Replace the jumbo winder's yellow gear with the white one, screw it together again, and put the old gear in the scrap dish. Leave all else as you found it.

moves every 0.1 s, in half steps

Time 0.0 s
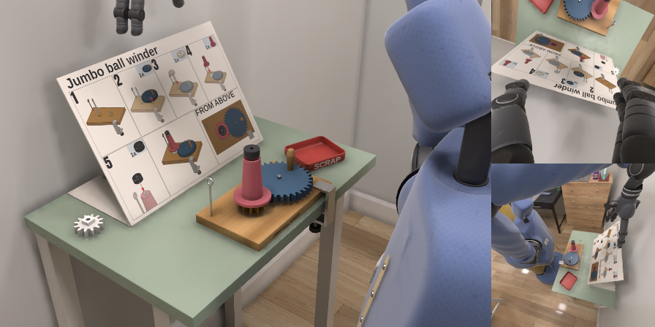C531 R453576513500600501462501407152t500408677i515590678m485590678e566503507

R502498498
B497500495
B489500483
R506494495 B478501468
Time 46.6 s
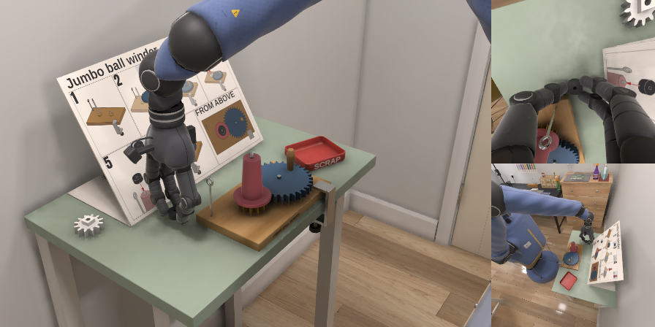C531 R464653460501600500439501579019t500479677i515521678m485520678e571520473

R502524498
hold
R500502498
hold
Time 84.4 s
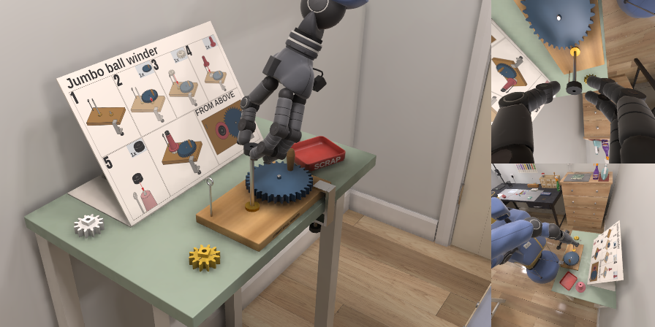C531 R500624470459588477548500412046t500465677i515534678m485534678e645531525

R493494493519500466500e421440432
R493494491519500466500
R493494491519500466500
R491496493519498466500e409454419
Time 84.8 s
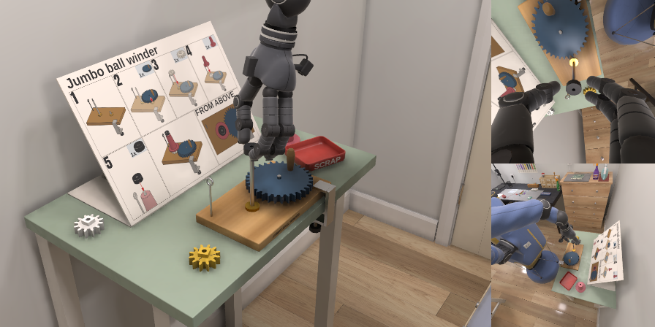C531 R499623469482598490548500412046t500465677i515534678m485534678e628518508

R491498495519498468500e404468429
R493498495515500472500e417478438
R495498492512500479500
R497500494
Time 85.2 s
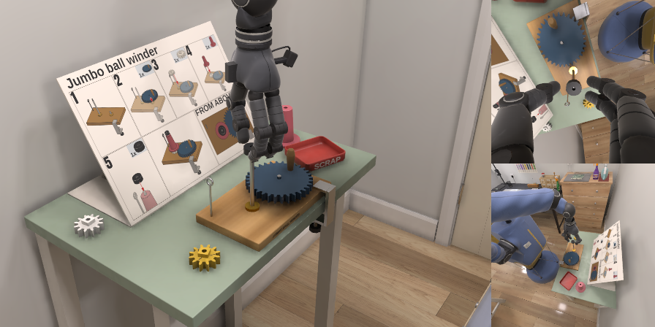C531 R499623469499600499548500412046t500465677i515534678m485534678e612512494

hold
hold
hold
R498498496
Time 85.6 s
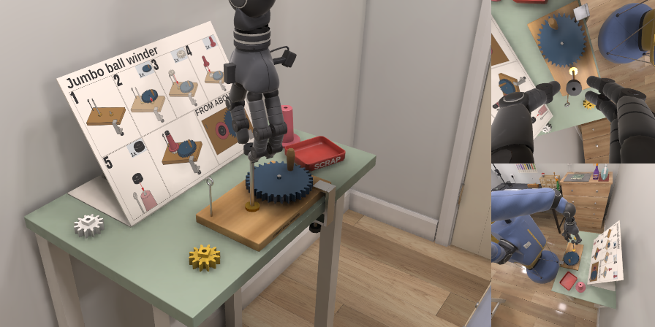C531 R499623469500600500548500412046t500465677i515534678m485534678e611512493

hold
R500498496
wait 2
Rt500503500i500497500m500497500
R500500496t500505500i500496500m500496500
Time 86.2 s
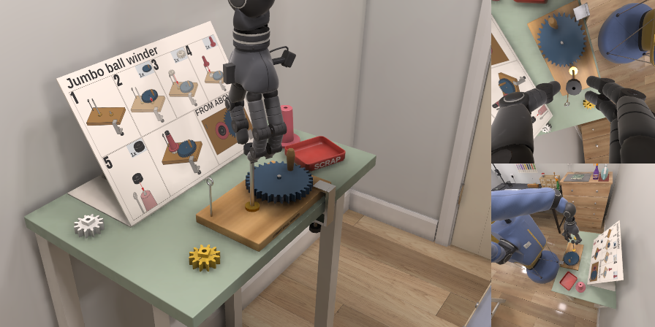C531 R498623469500600500548500412044t500466677i515532678m485533678e610512493

Rt500505500i500496500m500496500
Rt500505500i500496500m500496500
Rt500505500i500496500m500496500
Rt500505500i500496500m500496500
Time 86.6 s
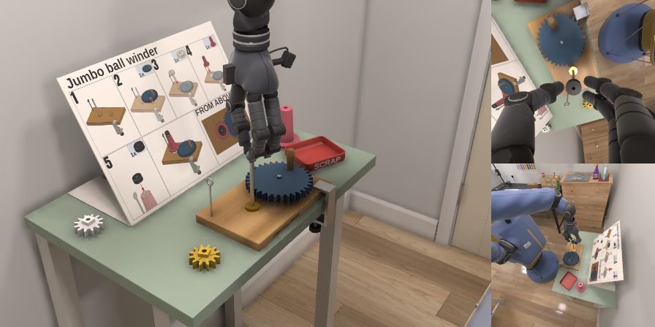C531 R498623469500600500548500412032t500473677i515528678m485528678e610512493

Rt500505500i500496500m500496500
Rt500505500i500496500m500496500
Rt500505500i500496500m500496500
Rt500499500i500496501m500496501
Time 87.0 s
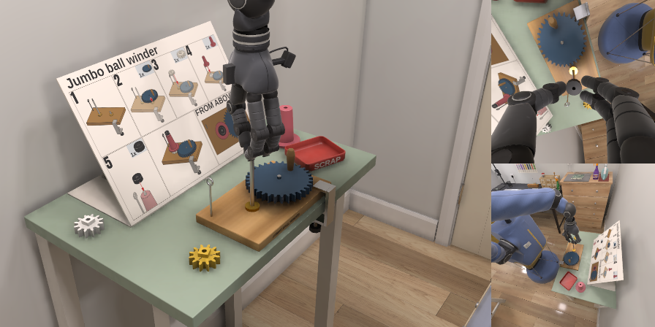C531 R498623469499600500548500412024t500477677i515523678m485523678e610512493

Ri500496500m500496500
Ri500496500m500495500
Ri500495500m500495500
Ri500495500m500495500
Rt500502499i500499499m500499499
Rt500506498i500498498m500498498
Rt500508498i500496498m500496498
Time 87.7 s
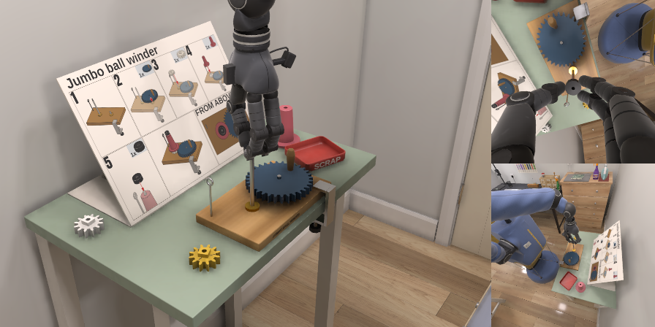C531 R498623469500600500548500412021t500475676i515519678m485519678e610512493

Rt500508497i500494498m500494498
Rt500507498
R500498496
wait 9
R500490496
R500478496
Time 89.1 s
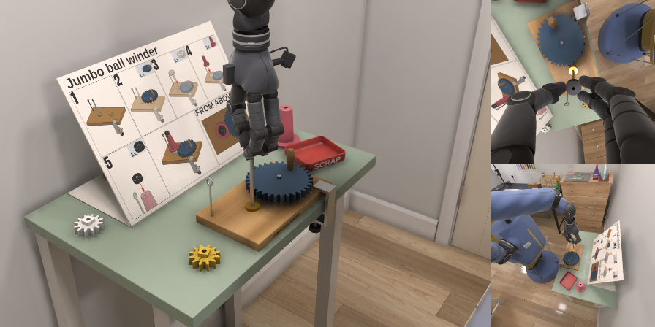C531 R498623469500600500548500412020t500476676i515519678m485519678e610512493

R493460495500504500500
R483450492502512500500
R448466485502538498500t500503500i500498500m500498500
R409486477500566498500t500503500i500498500m500498500e407516479
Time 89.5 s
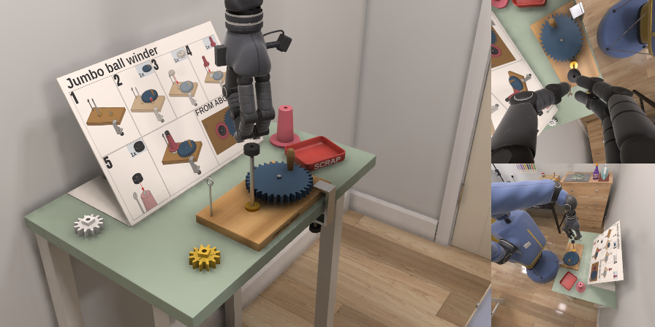C531 R493615467500600500536500407008t500483674i515514676m485514676e607511488

R405504477500568498500t500500502i500499502m500499502e404524486
R448504485500538500500t500501502i500499502m500499502e449516495
Rt500501502i500498502m500498502
Rt500503500i500496500m500496500
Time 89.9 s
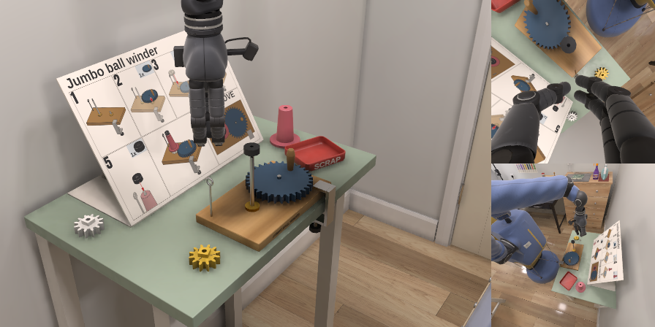C531 R480616464501600500505500400006t500484676i515513678m485513678e595513486

Rt500505500i500495500m500495500
Rt500505500i500495500m500495500
R498498496t500495500i500507500m500507500
Rt500485500i500516500m500517500
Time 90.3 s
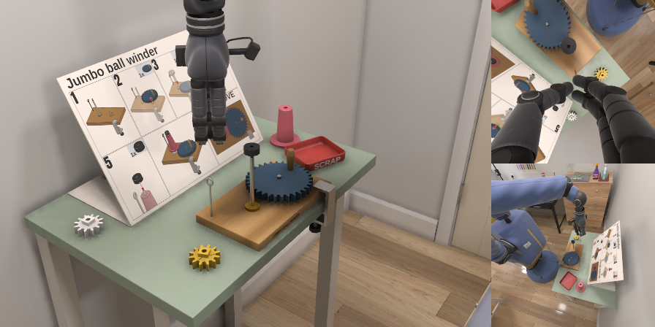C531 R481615464500600500505500400000t500488677i515509678m485509678e595513486

Rt500478500i500521500m500521500
R502498498t500483500i500518500m500518500
Rm500511500
hold
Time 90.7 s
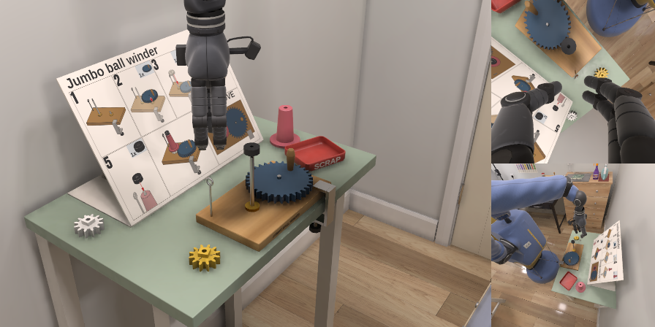C531 R481615464500600500505500400040t500467677i515530678m485530678e595513486

hold
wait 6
R502498498
hold
hold
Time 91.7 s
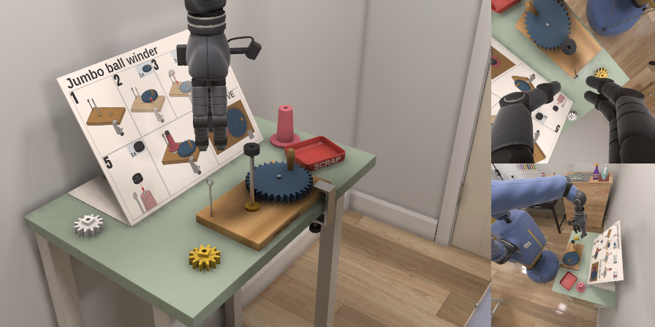C531 R481615464500600500505500400043t500466677i515532678m485532678e595513486

R504498500500502500500t500501500i500499500m500499500
R526500503500516500500m500498500
R551502511500530500500t500504499i500496499m500496499
R574508519500542500500t500501500i500499500m500499500
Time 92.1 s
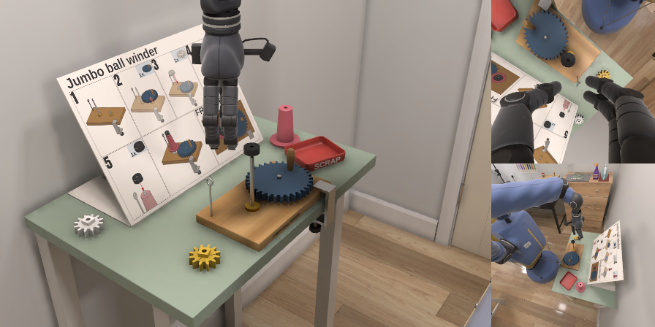C531 R489616466499600500490500401039t500468676i515530678m485530678e600514491

R582516518500548498500t500504499i500497499m500497499e560514556
R553530511500532498500t500501500i500499500m500499500
R520538500500512498500t500502500i500498500m500498500
R502532498t500504499i500496499m500496499
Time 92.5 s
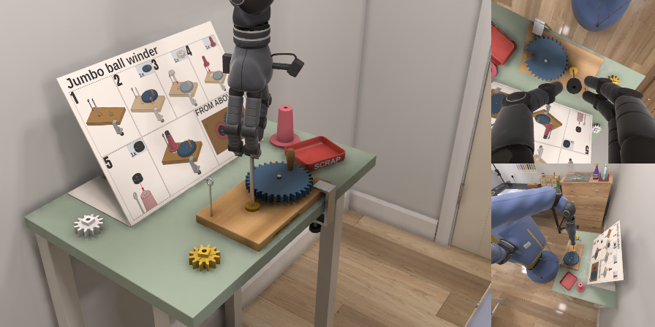C531 R499623469500600500470500405036t500470676i515529678m485528678e608518501

R500514498t500501500i500499500m500499500
Rt500499501i500501501m500501501
Ri500502501m500502501
hold
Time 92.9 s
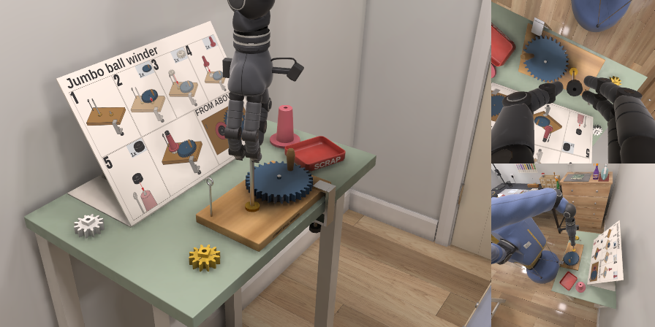C531 R499624469500600500470500404036t500470677i515529678m485528678e607518502

hold
Rt500505500i500495500m500495500
hold
Rt500506500i500495500m500495500
Rt500505500i500495500m500495500
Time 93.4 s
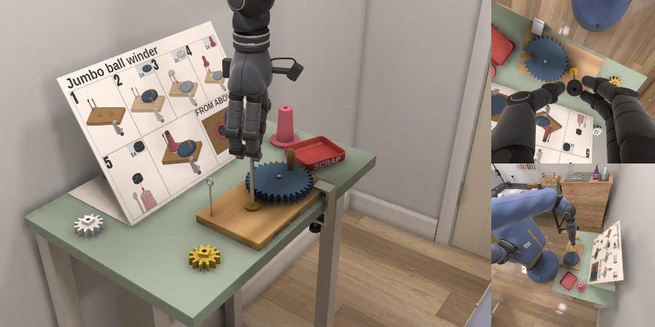C531 R499624469500600500471500404026t500475677i515524678m485524678e607518502

Rt500505500i500495500m500495500
Rt500505500i500495500m500495500
Rt500500499i500498500m500500499
Rt500504499i500498499m500497499
Rt500507497i500495498m500494498
Rt500509497m500493498
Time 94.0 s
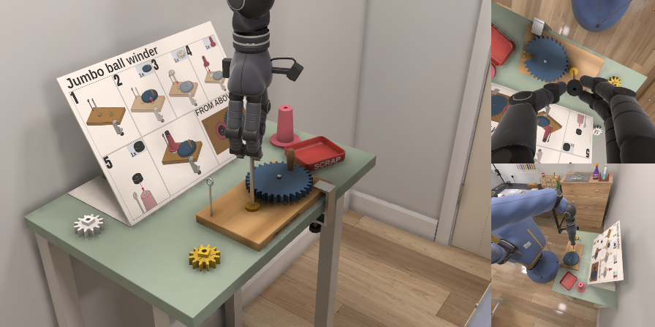C531 R499624469500600500471500404020t500478677i515521678m485521678e607518502

R500498496502478500500t500507497m500495498
R498496496502438500500t500507498e504484479
R498496496500410502500
R500494496500402502500t500507498i500494498m500495499e511478471
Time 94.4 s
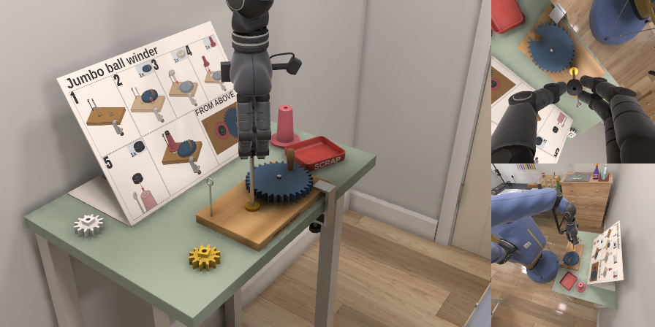C531 R498624469500600500519500402019t500478677i515521678m485520677e608516499

R500494496500402500500t500508497i500493498
R499496494500402500500t500509497m500495499e506478463
R502496496500400502500i500492498
R502496496500398502500t500508497i500493498m500497499
